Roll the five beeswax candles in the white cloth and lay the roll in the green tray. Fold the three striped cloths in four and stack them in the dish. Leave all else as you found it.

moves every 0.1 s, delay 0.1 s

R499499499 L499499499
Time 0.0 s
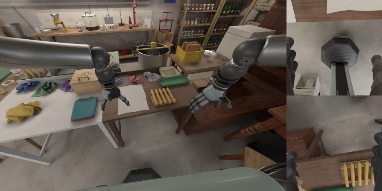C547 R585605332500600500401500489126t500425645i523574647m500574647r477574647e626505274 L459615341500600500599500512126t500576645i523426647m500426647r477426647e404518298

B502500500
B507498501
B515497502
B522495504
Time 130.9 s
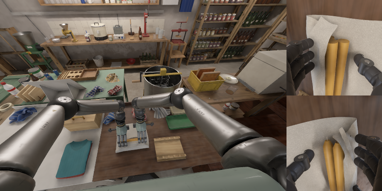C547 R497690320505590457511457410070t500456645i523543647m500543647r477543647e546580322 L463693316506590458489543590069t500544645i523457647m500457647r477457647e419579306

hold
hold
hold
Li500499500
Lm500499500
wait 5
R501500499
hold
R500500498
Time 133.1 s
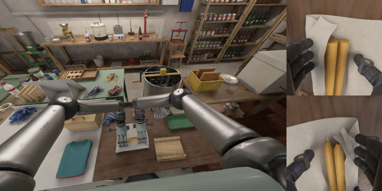C547 R498691320505590457511457410070t500456645i523543647m500543647r477543647e546581322 L463693316506590458489543590069t500544645i523457647m500457647r477457647e420579306

hold
R501498499
hold
hold
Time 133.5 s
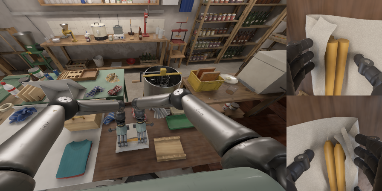C547 R498691320505590457511457410070t500456645i523543647m500543647r477543647e546581322 L463693316506590458489543590069t500544645i523457647m500457647r477457647e420579306

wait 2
L500499500
R500499500 L500499501
R500500501 L500499501
R501500501 L500499501
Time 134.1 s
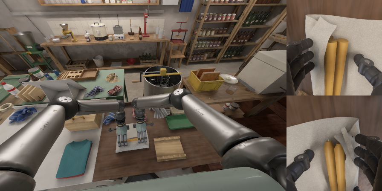C547 R497691321505590457511457410070t500456645i523543647m500543647r477543647e545581322 L463693316506590458489543590069t500544645i523457647m500457647r477457647e420579307

R501500501501500500500 L500499502501500501500
R500500502 L500499502
R500499502 L500499502
R501499502 L500499502501500500500
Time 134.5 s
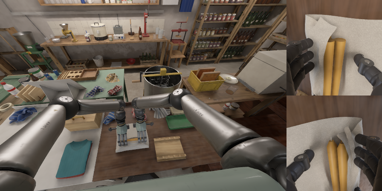C547 R497691322505591458511458410070t500456645i523543647m500543647r477543647e545581322 L463693318505591458489542590069t500544645i523457647m500457647r477457647e421579307

R501500502501500500500 L500499502
R500500502 L500499502
R500499502 L500500502
R500499501 L500500501501500500500
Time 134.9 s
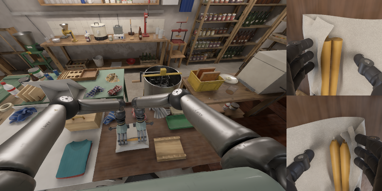C547 R497692323505591459511458410070t500456645i523543647m500543647r477543647e544581322 L463693319505591459489541590069t500544645i523457647m500457647r477457647e421579307

R500499501501499500500 L501499501
R500500502 L500499502
R500499502501500501500 L500499502
R501499502 L500499502501500500500
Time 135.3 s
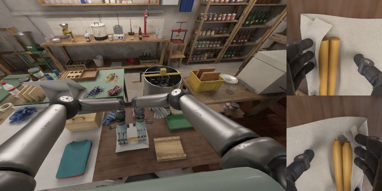C547 R497692324505591460512459409070t500456645i523543647m500543647r477543647e544581322 L463693320505591460489541591069t500544645i523457647m500457647r477457647e422579307

R501499502 L501499502
R500499502501500500500 L500499502
R500499502 L500499502
R500499502 L500499502501501500500
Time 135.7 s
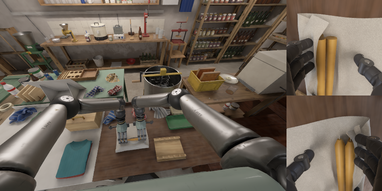C547 R497692326505592460511460409070t500456645i523543647m500543647r477543647e543580321 L463693322505592460489540591069t500544645i523457647m500457647r477457647e422579307

R501499501 L500499502
R501499501501500500500 L500499501
R501499501 L500499501
R500499501 Lm500501500
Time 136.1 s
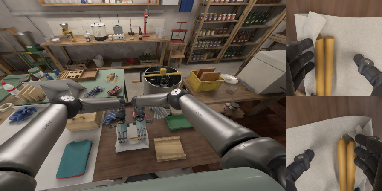C547 R497692327505592461511461409070t500456645i523543647m500543647r477543647e543580321 L463693323505592461489539591070t500544645i523456647m500456647r477457647e422578308

L500500500
hold
Li500501500
hold
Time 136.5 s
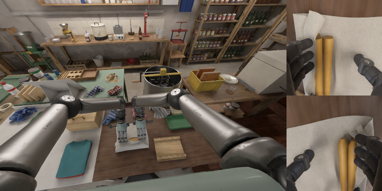C547 R496692327505592461511461409070t500456645i523543647m500543647r477543647e542580321 L463693323505592461489539591070t500544645i523456647m500457647r477457647e423579308

hold
L500499500501500500500
R501499500501500500500
R501500501502500500500 L500499501502499501500
R501499502 L500499501503499501500
R500499501502500500500 L500499502
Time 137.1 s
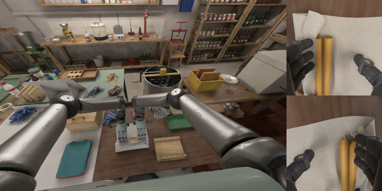C547 R497692328505593463511462408070t500456645i523543647m500543647r477543647e543580322 L462693324504593463488537592070t500544645i523456647m500456647r477457647e421578307

R500499502503500500500 L501500502502500500500i500502500
R500500502503500501500 L501500502503500500500i500501500
R500500502503500501500 L500499502504500501500
R500500501503500500500 L500499502503500501500
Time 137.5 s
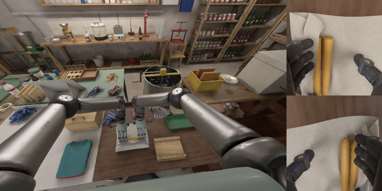C547 R496692330504594467512467406070t500456645i523543647m500543647r477543647e545580322 L462693325504594467488533594069t500544645i523457647m500457647r477457647e420578307

R501500501503500500500 L500500502503500500500
R501500502503500501500 L500500502503500500500
R501500502503500501500 L499500502503500501500
R500500502503500500500 L500500502504500501500
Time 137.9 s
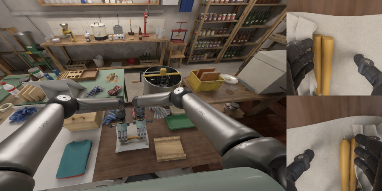C547 R496692331503596471512471405070t500456645i523543647m500543647r477543647e546579322 L462693327503596471488529595069t500544645i523457647m500457647r477457647e420577307

R500500502503500500500 L500500502504500500500
R500500502503500500500 L500500502503500500500
R500500501503500501500 L500501502503500500500
R500500501503500501500 L500501502503500500500
